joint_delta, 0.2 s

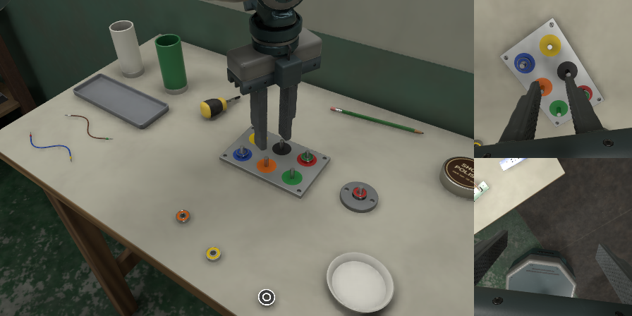R joints 97 6 -82 62 -88 101 -124, 711 4 1017, 0 0 -100, 0 -100 0, 128. L joints 103 66 -118 69 101 -77 106, 604 648 857, -1 0 -100, 97 26 -1, 36. Torso joints 644. Camera 453 177 1293, 13 70 -70, 97 -23 -5

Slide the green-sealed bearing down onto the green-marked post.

R501500501501501501501500 L470427503417532510487500 T499
